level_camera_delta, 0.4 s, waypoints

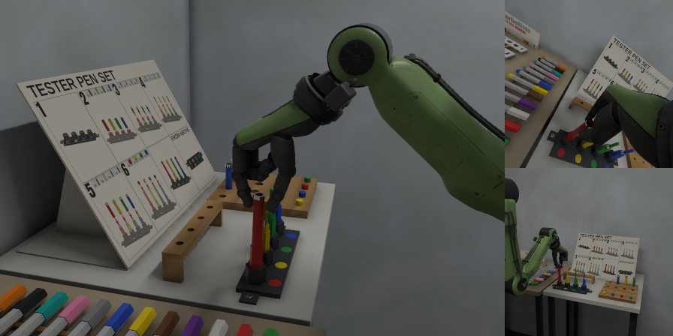R 16 227 558, -3 100 1, -93 -3 37, 9, tips 17 30 125, 16 62 126, 7 45 72, -10 41 64. Camera 1208, 1 31 95, 100 -3 0

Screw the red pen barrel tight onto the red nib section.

R500500500500500500491t488507500i511493499m500500500r500500500
